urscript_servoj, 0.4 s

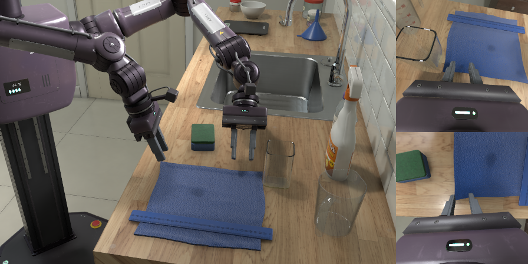R joints 127 -15 -117 76 -45 28 142, 497 207 55, 22 26 -94, 77 -64 0, 32. L joints -37 117 21 90 -20 30 91, 622 366 55, 55 -46 -69, -64 -77 0, 32. Torso joints 635. Camera 1273 -222 666, -70 48 -53, 57 82 1
servoj([2.2122, -0.2592, -2.0447, 1.3181, -0.7916, 0.4916, 2.4839]) # right
rq_move(180) # right
servoj([-0.6405, 2.0419, 0.3605, 1.5767, -0.3501, 0.5305, 1.5831]) # left
rq_move(180) # left
set_torso([0.635])

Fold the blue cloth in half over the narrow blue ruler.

servoj([2.2293, -0.2565, -2.0385, 1.3188, -0.7966, 0.5072, 2.4859]) # right
servoj([-0.6159, 2.0422, 0.3582, 1.5811, -0.3681, 0.5375, 1.5856]) # left
set_torso([0.608])
